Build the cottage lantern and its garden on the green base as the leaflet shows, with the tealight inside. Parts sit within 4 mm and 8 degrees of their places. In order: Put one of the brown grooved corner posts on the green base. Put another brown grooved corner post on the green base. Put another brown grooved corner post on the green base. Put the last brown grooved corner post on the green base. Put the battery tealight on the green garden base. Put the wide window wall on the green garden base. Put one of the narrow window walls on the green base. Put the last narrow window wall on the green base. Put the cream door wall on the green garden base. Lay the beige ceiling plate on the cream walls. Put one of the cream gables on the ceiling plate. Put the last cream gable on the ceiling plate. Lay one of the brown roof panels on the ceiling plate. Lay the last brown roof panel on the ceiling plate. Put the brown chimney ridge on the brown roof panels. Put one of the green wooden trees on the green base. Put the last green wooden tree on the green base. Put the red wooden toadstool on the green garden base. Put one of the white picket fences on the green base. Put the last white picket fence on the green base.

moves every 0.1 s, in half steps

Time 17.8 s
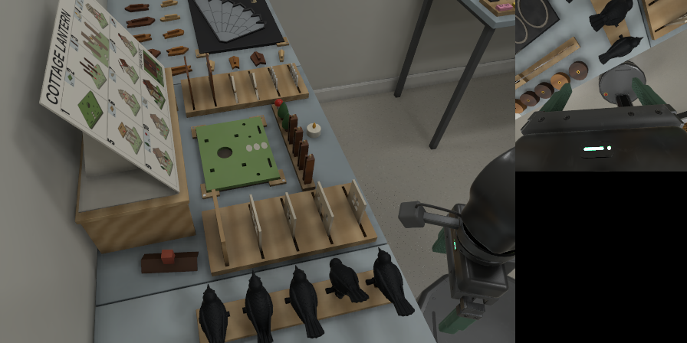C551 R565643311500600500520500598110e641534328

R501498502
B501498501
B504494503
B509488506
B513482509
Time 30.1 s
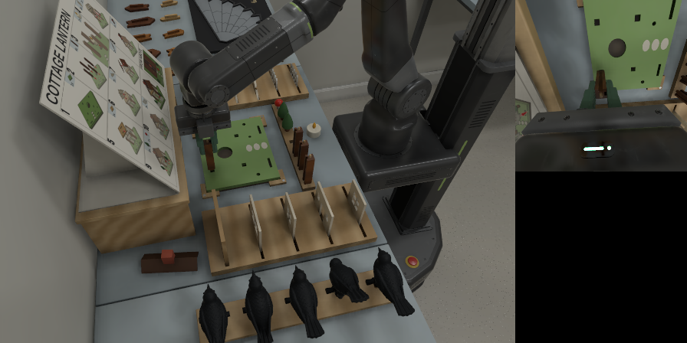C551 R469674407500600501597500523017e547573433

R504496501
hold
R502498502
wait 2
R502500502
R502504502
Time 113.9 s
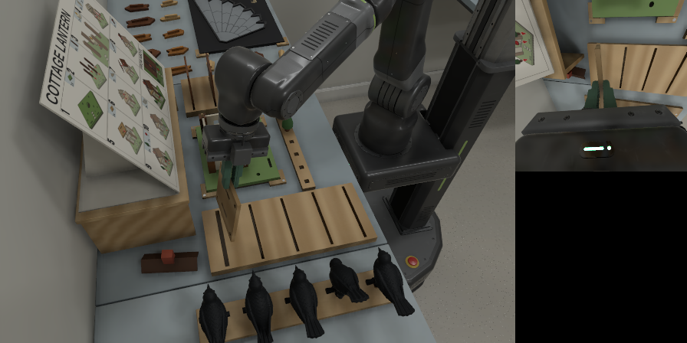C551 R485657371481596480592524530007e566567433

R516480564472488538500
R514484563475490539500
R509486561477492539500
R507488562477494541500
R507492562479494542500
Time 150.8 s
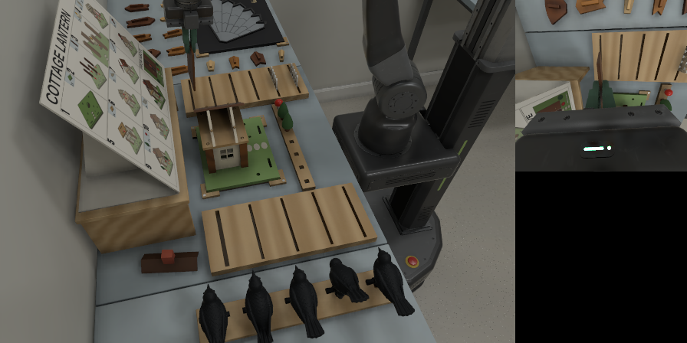C551 R454650474486599501594513531004e547569457

R545428447501472538500
R543444445501472540500
R540458444504470542500
R538466442504470542500
R536472442502470542500
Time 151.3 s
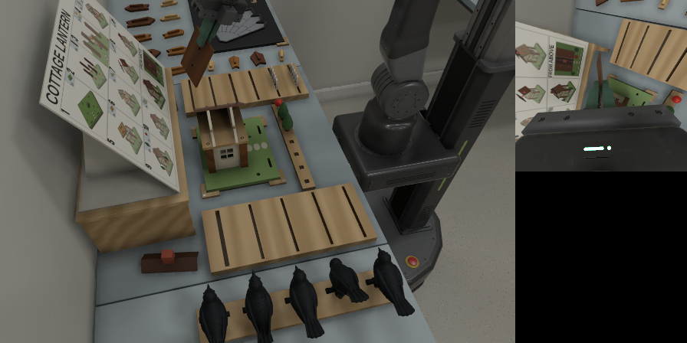C551 R465638458450586494570545555004e581562456

R536478442502470542500
R536484442504472542500
R534486441503472540500
R531490439502472542500
R531494439500472543500
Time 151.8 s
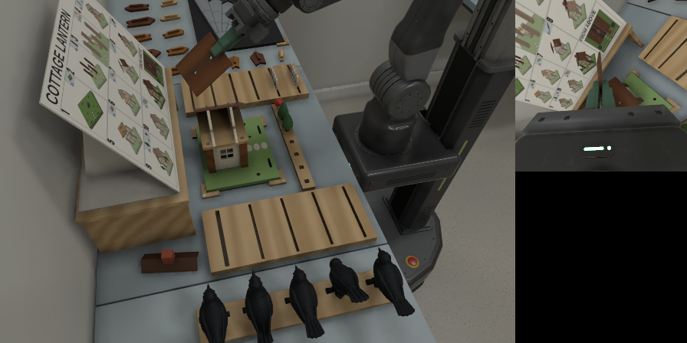C551 R474634442423561479531563571004e603562460

R533498439500472543500
R533502437500474543500
R534508433496476543500
R534516431490480543500
R532524431478490535500
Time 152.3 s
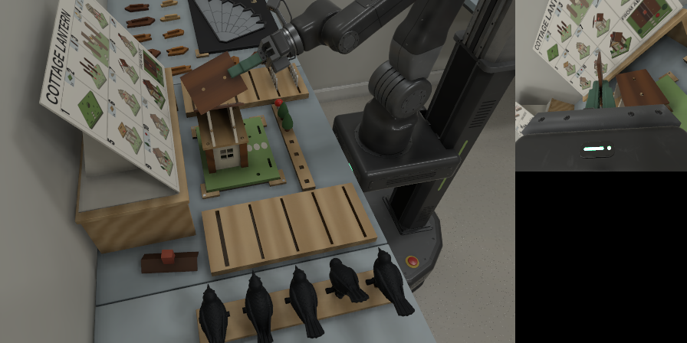C551 R483636425412525460489571570004e606563465

R530534433466500527500
R524550443467512520500
R515566450474524515500
R506574464488526512500
R500570480502522512500
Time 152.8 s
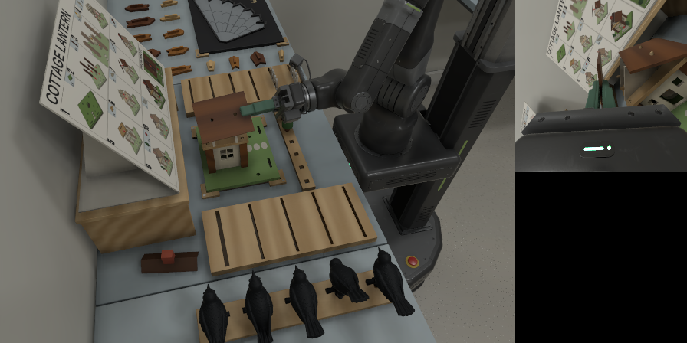C551 R488652412404503472486581557004e578562446

R497554494508514509500
R494538503507508507500
R497520507
R498508502
R500500502500502500500
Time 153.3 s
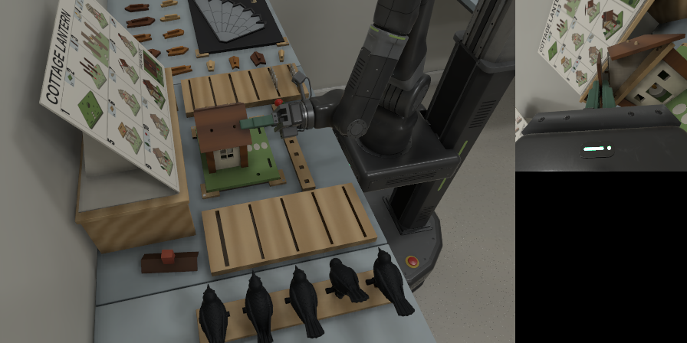C551 R487659412403500477486578561004e564568429

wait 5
R500500502
hold
hold
hold
R498502502
R499504504
